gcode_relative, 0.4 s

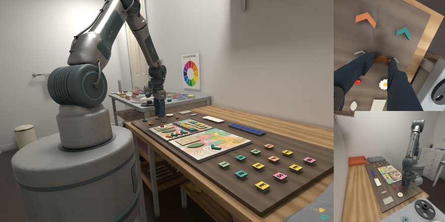R 322 473 54, -5 16 -99, -29 94 17, 39. Camera 186 -606 319, 17 96 -23, 98 -19 -7

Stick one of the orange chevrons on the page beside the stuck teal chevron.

G91 G1 X19.5 Y-89.4 Z11.1 A-0.6 B-0.3 C0.0 S34.5
